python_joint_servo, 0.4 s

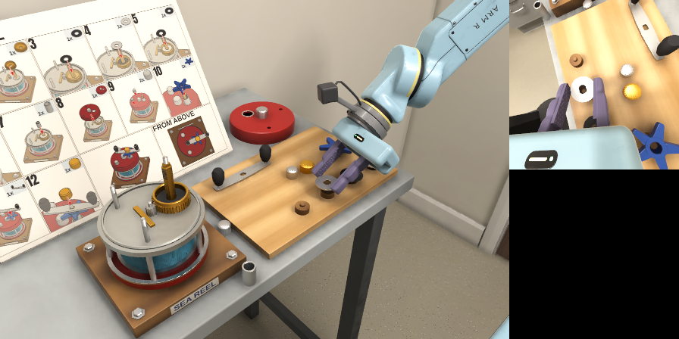R joints 50 57 56 127 26 17 55, 483 90 47, 14 77 -62, 99 -17 1, 35. Torso joints 475. Camera 137 515 449, 62 -52 -59, -65 -76 -1
arm.servo_j([0.872, 1.000, 0.978, 2.216, 0.457, 0.299, 0.954])
arm.gripper.move(0.035)
torso.move(0.475)

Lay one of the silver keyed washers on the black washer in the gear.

arm.servo_j([0.730, 0.910, 1.033, 2.170, 0.563, 0.276, 1.054])
arm.gripper.move(0.025)
